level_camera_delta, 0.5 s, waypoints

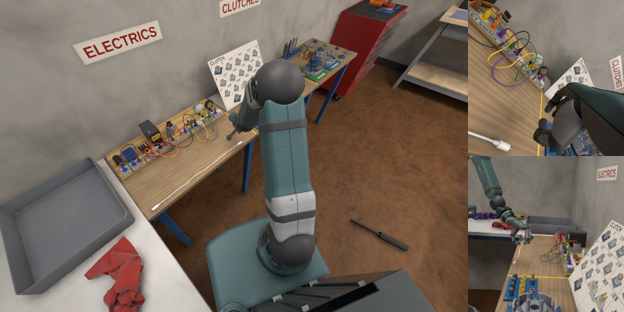R 15 680 676, 16 95 28, -44 -18 88, 7, tips 18 31 106, 18 63 108, 6 44 74. Base. Camera 1629, 0 81 59, 100 0 0

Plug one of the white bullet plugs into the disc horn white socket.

R516546476494482478501t500500500i500500500m500500500 B500500500
